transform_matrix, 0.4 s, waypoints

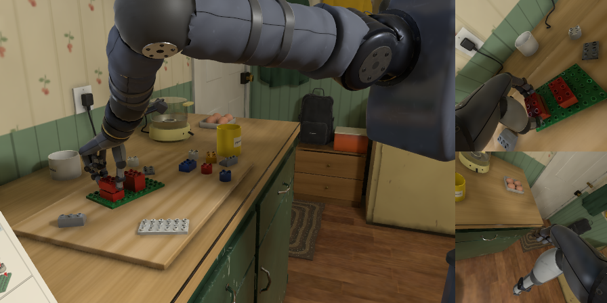R 464 -209 252, 0 0 -100, 100 0 0, 96, tips 15 -12 123, 21 106 124, 4 106 125, -13 107 122, -28 104 102. L 437 554 62, 0 0 -100, -90 -44 0, 41, tips 15 -18 124, 24 -74 125, 6 -74 125, -10 -42 56, -22 -42 51. Base. Camera -374 703 390, 83 -46 -31, -49 -87 0
right matrix: 0.000 1.000 0.000 0.464 1.000 0.000 0.000 -0.209 0.000 0.000 -1.000 0.252; gripper: 0.096; thumb: 0.015 -0.012 0.123; index: 0.021 0.106 0.124; middle: 0.004 0.106 0.125; ring: -0.013 0.107 0.122; little: -0.028 0.104 0.102
left matrix: 0.440 -0.898 0.003 0.437 -0.898 -0.440 -0.003 0.554 0.004 -0.001 -1.000 0.062; gripper: 0.041; thumb: 0.015 -0.018 0.124; index: 0.024 -0.074 0.125; middle: 0.006 -0.074 0.125; ring: -0.010 -0.042 0.056; little: -0.022 -0.042 0.051
base: 0.000 0.000 0.000

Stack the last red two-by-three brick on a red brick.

right matrix: 0.000 1.000 0.000 0.464 1.000 0.000 0.000 -0.208 0.000 0.000 -1.000 0.252
left matrix: 0.440 -0.898 0.002 0.439 -0.898 -0.440 -0.005 0.555 0.005 0.000 -1.000 0.060; gripper: 0.027; thumb: 0.018 -0.052 0.114; index: 0.022 -0.055 0.121; middle: 0.006 -0.058 0.120; ring: -0.010 -0.041 0.057
